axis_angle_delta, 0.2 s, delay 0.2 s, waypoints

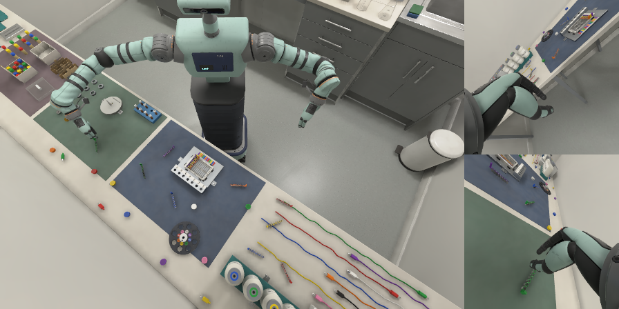R 401 -608 92, 2 2 -100, 87 50 3, 8, tips 13 25 105, 13 54 106, 5 36 62. L 398 403 193, 0 0 -100, -88 48 0, 8, tips 13 -24 105, 13 -54 105, 6 -36 62. Base. Camera 890 112 1012, -38 -2 -92, -1 100 -2

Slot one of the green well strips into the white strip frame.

right position: -1.1 -5.7 -1.8; rotation: -0.05 0.10 -0.99 13.3; gripper: 0.8; thumb: 0.0 0.0 0.0; index: 0.0 0.1 -0.1; middle: 0.0 0.0 0.0
left position: 0.0 0.0 0.0; gripper: 0.9; thumb: 0.0 0.1 0.0; index: 0.0 -0.1 0.0; middle: 0.0 0.0 0.0
base: 0.0 0.0 0.1
